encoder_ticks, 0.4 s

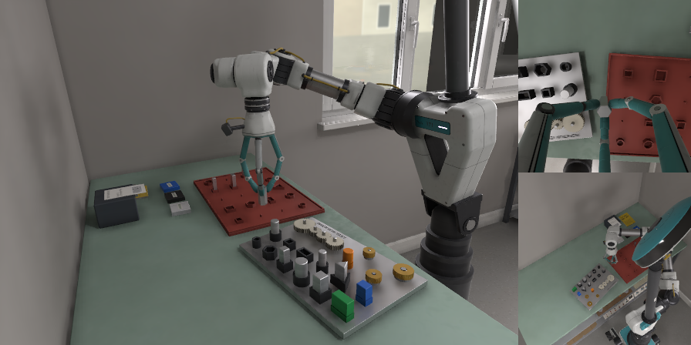R joints 127 33 -105 91 -68 91 -13, 560 -79 956, -1 -1 -100, -37 -93 1, 17, tips 0 -15 199, 13 7 200, -12 7 199. Torso joints 207. Base. Camera 806 703 1301, -28 -90 -34, -95 31 -5
3495,2423,858,3084,1269,3080,1901,17,0,-15,199,13,7,200,-12,7,199,207,0,0,2048

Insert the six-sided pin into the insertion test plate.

3454,2207,873,2898,1283,3063,1853,1,0,-12,198,5,3,197,-7,3,197,208,0,0,2048
